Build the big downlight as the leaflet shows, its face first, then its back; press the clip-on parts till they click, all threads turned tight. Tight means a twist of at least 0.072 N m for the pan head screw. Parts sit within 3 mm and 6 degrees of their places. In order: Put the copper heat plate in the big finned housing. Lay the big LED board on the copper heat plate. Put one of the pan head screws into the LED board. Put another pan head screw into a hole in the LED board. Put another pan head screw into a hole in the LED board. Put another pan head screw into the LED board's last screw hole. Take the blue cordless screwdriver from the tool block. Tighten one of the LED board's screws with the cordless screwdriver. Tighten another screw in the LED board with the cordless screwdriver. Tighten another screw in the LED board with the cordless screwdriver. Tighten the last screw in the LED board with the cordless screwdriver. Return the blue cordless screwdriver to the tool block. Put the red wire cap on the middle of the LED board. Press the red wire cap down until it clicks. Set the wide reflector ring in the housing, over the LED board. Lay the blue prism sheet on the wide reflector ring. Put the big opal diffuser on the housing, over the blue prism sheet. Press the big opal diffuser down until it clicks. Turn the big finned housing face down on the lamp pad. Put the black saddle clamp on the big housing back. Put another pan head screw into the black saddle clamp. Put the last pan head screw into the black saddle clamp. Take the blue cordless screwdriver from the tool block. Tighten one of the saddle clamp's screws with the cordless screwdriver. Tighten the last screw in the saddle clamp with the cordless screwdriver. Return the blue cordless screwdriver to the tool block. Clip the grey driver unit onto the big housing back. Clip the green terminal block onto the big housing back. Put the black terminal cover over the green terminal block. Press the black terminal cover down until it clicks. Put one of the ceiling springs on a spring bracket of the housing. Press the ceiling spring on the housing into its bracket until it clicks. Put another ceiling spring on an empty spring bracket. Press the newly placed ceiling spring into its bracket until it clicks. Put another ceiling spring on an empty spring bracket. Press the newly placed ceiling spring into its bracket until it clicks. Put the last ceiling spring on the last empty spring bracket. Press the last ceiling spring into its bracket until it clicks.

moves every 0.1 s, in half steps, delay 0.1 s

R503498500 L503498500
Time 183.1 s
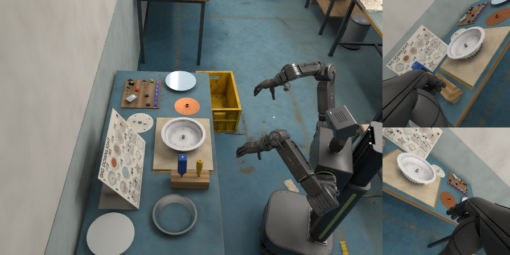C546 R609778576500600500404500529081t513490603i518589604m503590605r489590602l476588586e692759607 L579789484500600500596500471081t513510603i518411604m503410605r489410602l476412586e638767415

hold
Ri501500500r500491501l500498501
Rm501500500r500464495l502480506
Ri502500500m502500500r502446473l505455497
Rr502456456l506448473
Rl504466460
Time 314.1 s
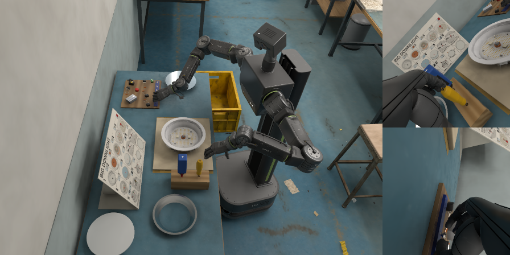C546 R457845637436565540440491420012t515521591i515554592m506537562r491534556l482533550e535779692 L542791484500600500599500484081t513510603i518411604m503410605r489410602l476412586e635764463

R500484503482498470500t500504500
R499484501476496465500
R499486501476496465500
R500488500479496470500e494466500
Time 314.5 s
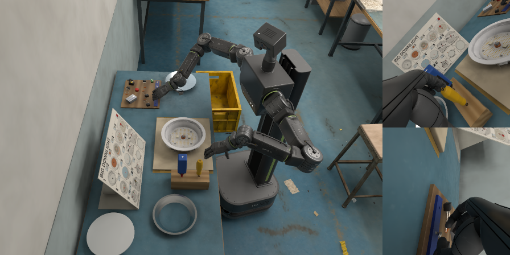C546 R457844637448579532440493420009t515524591i515554592m506537562r491534556l482533550e535774694 L542791484500600500599500484081t513510603i518411604m503410605r489410602l476412586e635764463

R500492500484498476500
hold
R501498501496500493500
hold
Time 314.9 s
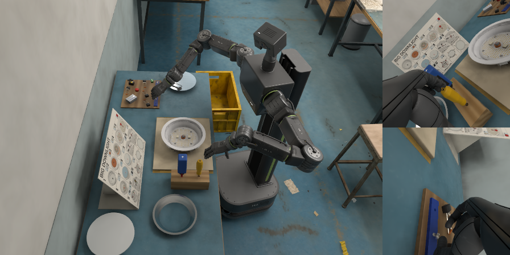C546 R458843636458588524440493420008t515525591i515554592m506537562r491534556l482533550e534770694 L542791484500600500599500485081t513510603i518411604m503410605r489410602l476412586e635764463

R503498500
hold
hold
hold
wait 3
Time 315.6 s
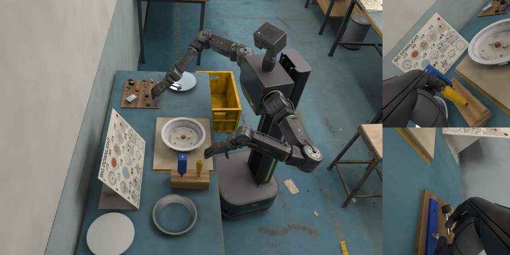C546 R458843636459588524440493420008t515525591i515554592m506537562r491534556l482533550e534770694 L542791484500600500599500485081t513510603i518411604m503410605r489410602l476412586e635764463

R499496501493502490500
R497494503484506482500
R497498503480508475500
R499506504479510473500
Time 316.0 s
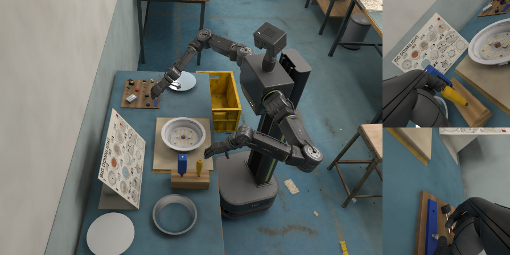C546 R458843636467593519438493422008t515525591i515554592m506537562r491534556l482533550e533768693 L542791484500600500599500485081t513510603i518411604m503410605r489410602l476412586e635764463

R499510504476510473500
R497508503477510475500
R497502503483508483500
hold
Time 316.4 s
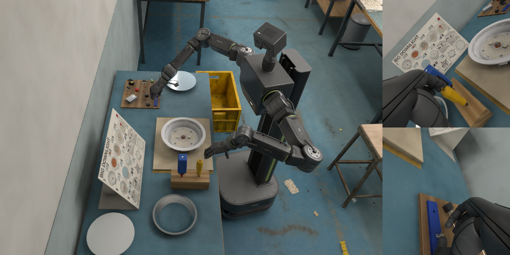C546 R457844636482598508432493427008t515525591i515554592m506537562r491534556l482533550e531766691 L542791484500600500599500485081t513510603i518411604m503410605r489410602l476412586e635764463

hold
hold
R503500500
hold
R501504501
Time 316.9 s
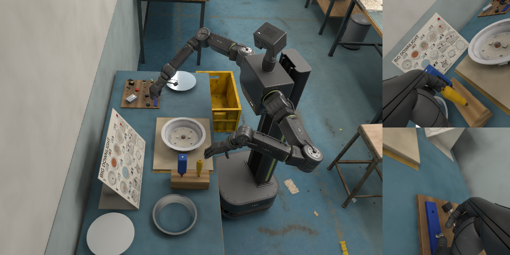C546 R457845637483598507432493427008t515525591i515554592m506537562r491534556l482533550e531766691 L542791484500600500599500485081t513510603i518411604m503410605r489410602l476412586e635764463

R503510503
R503514506
R503514506
R503510503
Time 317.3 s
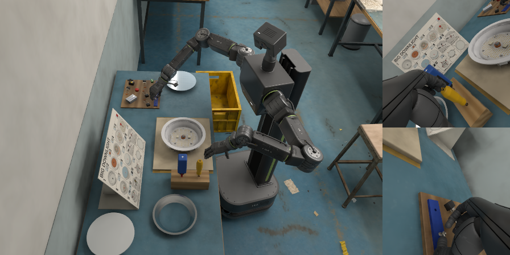C546 R458847637483598507432493427008t515525591i515554592m506537562r491534556l482533550e531767691 L542791484500600500599500485081t513510603i518411604m503410605r489410602l476412586e635764463

hold
R503502500
hold
Rt500501500i500497500
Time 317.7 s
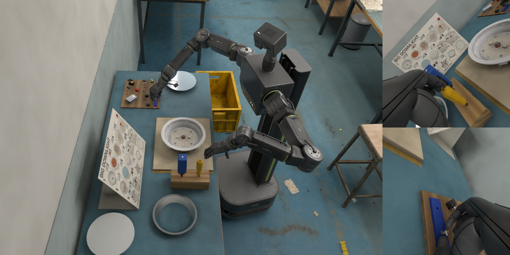C546 R458847637483598507432493427008t514525591i515554592m506537562r491534556l482533550e531767691 L542791484500600500599500484081t513510603i518411604m503410605r489410602l476412586e635764463

Rt501503500i501495500
Ri501495500
Rt501503500i501494500
Rt500502500i500495500
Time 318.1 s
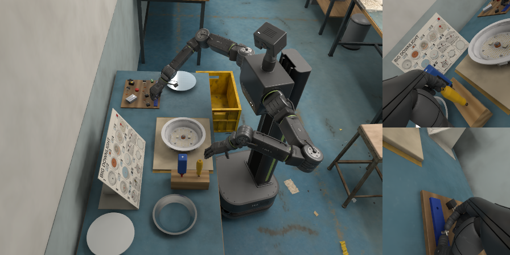C546 R458847637483598507432493427003t515528590i516549592m506537562r491534556l482533550e531767691 L542791484500600500599500485081t513510603i518411604m503410605r489410602l476412586e635764463

Rt500502500i501495500
Rt500499499i500499499
Rm500500499r500500499l500500499
hold
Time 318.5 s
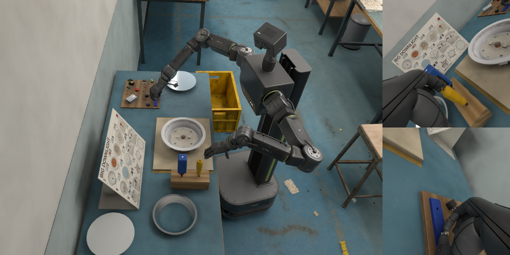C546 R458847637483598507432493427002t515527590i516547591m506537562r491534556l482533550e531767691 L542791484500600500599500485081t513510603i518411604m503410605r489410602l476412586e635764463

R503500500
Rr500500499
R506498497m500500499
hold
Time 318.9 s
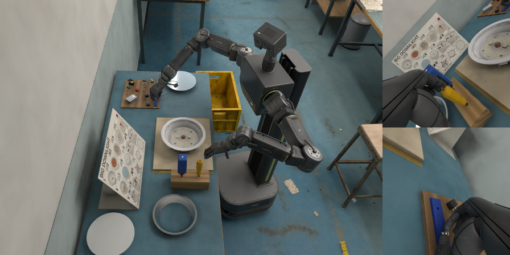C546 R458847637483598507432493427002t515527590i516547591m506537561r491534554l482533549e531767691 L542791484500600500599500485081t513510603i518411604m503410605r489410602l476412586e635764463

Ri500499500
R501500499
R501500499i500501500l501500500
Rt500499501i499505501m499500501r500500501
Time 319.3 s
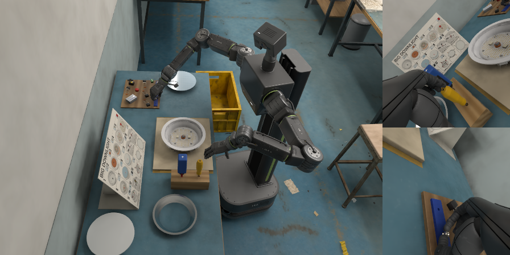C546 R458847637483598507432493427002t515527590i516546591m506537561r491534554l482533549e531767691 L542791484500600500599500484081t513510603i518411604m503410605r489410602l476412586e635764463

Rt500498501i499508501l501500501
Rt500497501l500500501
Ri499506500m500500501
hold
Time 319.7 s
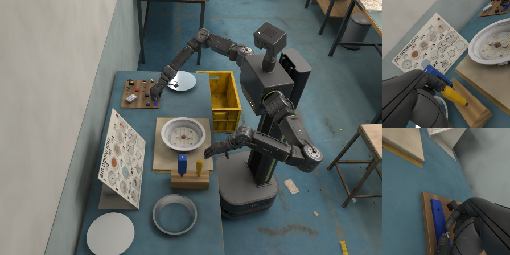C546 R458847636483598507432493427007t515525590i515554592m505537562r491534555l482533550e531767691 L542791484500600500599500485081t513510603i518411604m503410605r489410602l476412586e635764463

Rt500498501
Ri500499500
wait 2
R501496501t500498501
R501492501
R503484500
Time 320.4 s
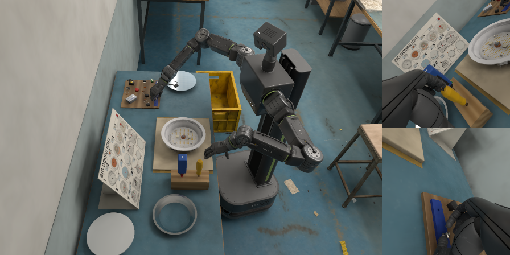C546 R458847637483598507432493427009t515524591i514555592m505537562r491534555l482533550e531767691 L542791484500600500599500485081t513510603i518411604m503410605r489410602l476412586e635764463

R503478500t499500500
R503482500t500501500
hold
hold
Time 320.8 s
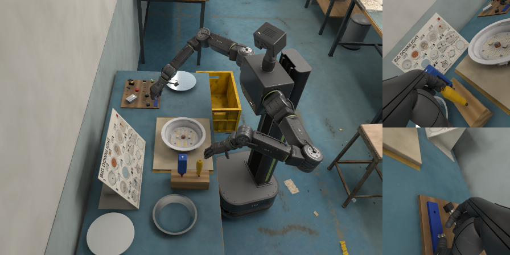C546 R458844636483598507432493427009t514524591i514555592m505537562r491534555l482533550e532766691 L542791484500600500599500484081t513510603i518411604m503410605r489410602l476412586e635764463

hold
R501498501500484500500
R501500501500470500500
R500500503500460500500
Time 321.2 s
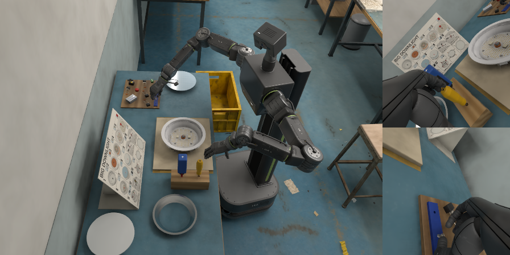C546 R458844637483598506437494422009t514524591i514555592m505537562r491534555l482533550e531766691 L542791484500600500599500484081t513510603i518411604m503410605r489410602l476412586e635764463

R500498503500458500500
R501498501500456500500
R501498501499454501500
R501500501499454501500
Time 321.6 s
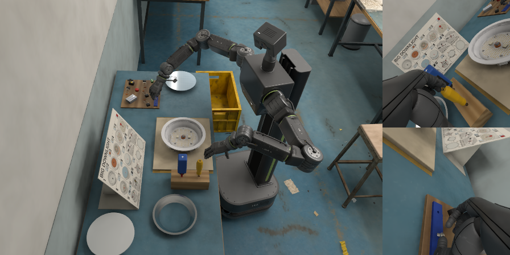C546 R458845637482598502458494409009t514524591i514555592m505537562r491534555l482533550e532771691 L542791484500600500599500484081t513510603i518411604m503410605r489410602l476412586e635764463

R501500501499454501500
R501500501499454501500
R501500499499456501500
R503500500500468500500
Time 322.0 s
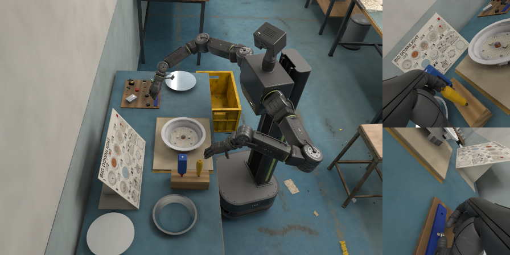C546 R458845637482598496484493402009t514524591i514555592m505537562r491534555l482533550e530775688 L542791484500600500599500485081t513510603i518411604m503410605r489410602l476412586e635764463

hold
R501498501
hold
hold
hold
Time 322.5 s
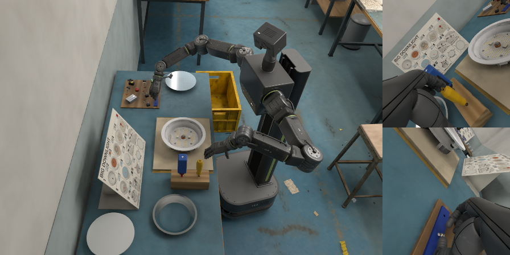C546 R458845637482598495491493401009t514524591i514555592m505537562r491534555l482533550e529776687 L542791484500600500599500485081t513510603i518411604m503410605r489410602l476412586e636764463

R500500500497506492500
R499502499497510483500
R499504499496512476500
R497506497496512473500
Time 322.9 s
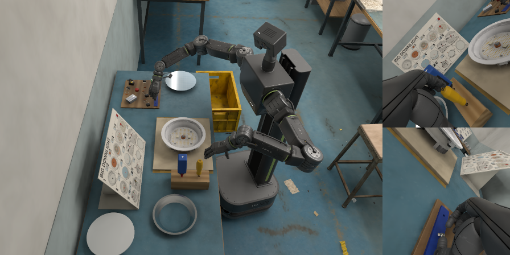C546 R458845636490599494486493401009t514524591i514555592m505537562r491534555l482533550e528777685 L542791484500600500599500485081t513510603i518411604m503410605r489410602l476412586e635764463

R499506499497512475500
R499506499497510477500
R500506500
R500508500499504493500
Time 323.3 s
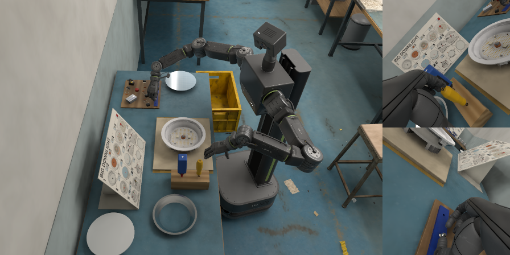C546 R458846636503600492480493402009t515525591i514555592m505537562r491534555l482533550e525778681 L542791484500600500599500485081t513510603i518411604m503410605r489410602l476412586e636764463

hold
hold
hold
hold
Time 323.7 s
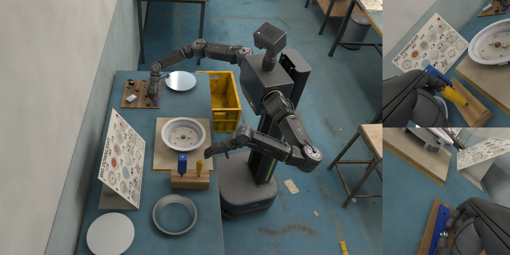C546 R457847636504600492479493403009t515525591i514555592m505537562r491534555l482533550e525779680 L542791484500600500599500485081t513510603i518411604m503410605r489410602l476412586e636764463

R504498501
Rt500502500i500497500
Rt500504500i501495500
Ri501495500
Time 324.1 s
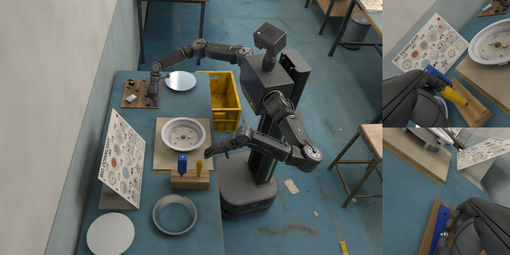C546 R458847636504600492479493403006t515526591i515553592m505537562r491534555l482533550e525779680 L542791484500600500599500485081t513510603i518411604m503410605r489410602l476412586e636764463

Ri501495500
Rt500502500i500495500
Ri500495500
Rt500498499i500499499
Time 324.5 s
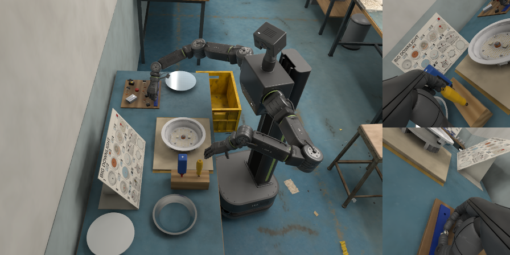C546 R458847636504600492479493403001t515528591i515547592m505537562r491534555l482533550e525779680 L542791484500600500599500485081t513510603i518411604m503410605r489410602l476412586e636764463

Rt500500498i500499498m500500499r500500499l500500499
R501500501500500503500m500500498r500500498l500500498
R504500501503500511500t500503499i500497499
R506498500504500524500t500502500m500500498e516484530
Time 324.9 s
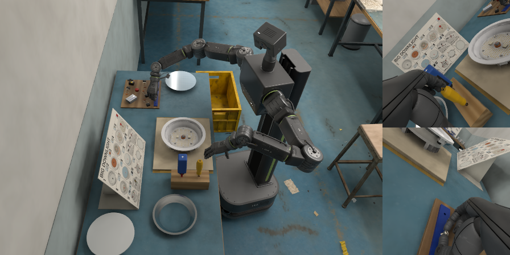C546 R458847636502600493479493402001t515528590i516547591m505537561r491534554l482533549e525779681 L542791484500600500599500484081t513510603i518411604m503410605r489410602l476412586e636764463

R506498500507500533500i500498500r500501499
R506496500507500535500l501500499
R506498500506500528500
hold
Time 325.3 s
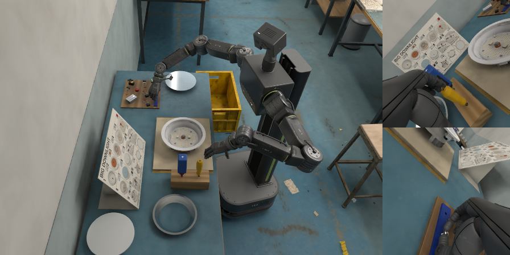C546 R458847636484599497480493402001t514528590i516546591m505537560r492534553l482533548e529776687 L542791484500600500599500484081t513510603i518411604m503410605r489410602l476412586e635764463

R503500500500500508500
hold
hold
hold
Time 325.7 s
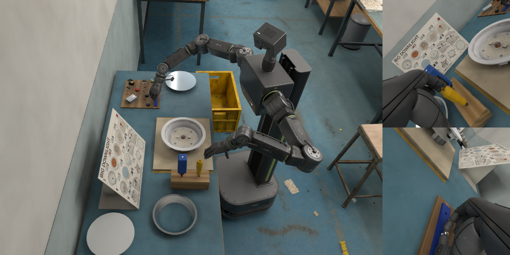C546 R458847636480598497480493402001t514528590i516546591m505537560r492535553l482533547e530776689 L542791484500600500599500484081t513510603i518411604m503410605r489410602l476412586e635764463

R503498500
R503496500
R501490501
R501486501
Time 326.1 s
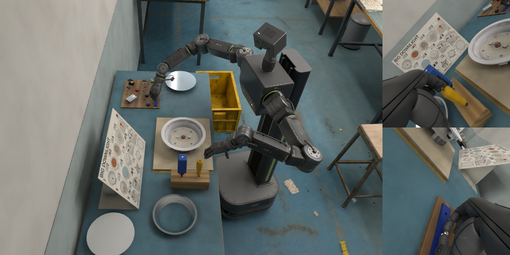C546 R458847636480598497480493402001t514528590i516546592m505537560r492535553l482533547e530775689 L542791484500600500599500484081t513510603i518411604m503410605r489410602l476412586e635764463

R501484501
R501484499
R501488501
R501492501
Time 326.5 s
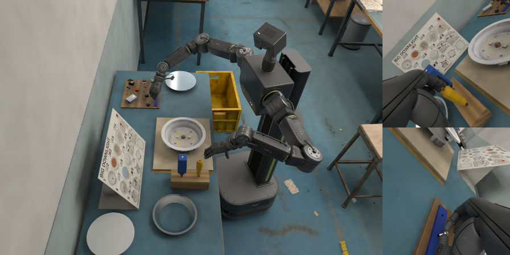C546 R458844636480598497480493402001t514528590i516546592m505537560r492535553l482533547e531774689 L542791484500600500599500485081t513510603i518411604m503410605r489410602l476412586e635764463

R501496501
hold
hold
R513490496
R525480491501502501500
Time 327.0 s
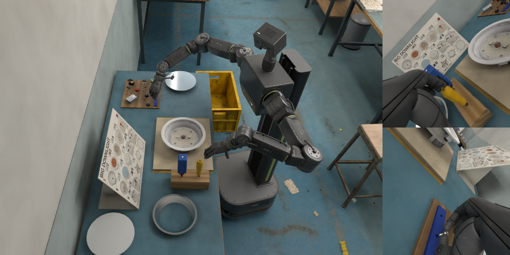C546 R458844636480598497480493402001t514528590i516546592m505537560r492535553l482533547e531774690 L542791484500600500599500485081t513510603i518411604m503410605r489410602l476412586e635764463

R541468473501504501500
R549460453501506501500
R555456436501506501500
R556454426500508500500
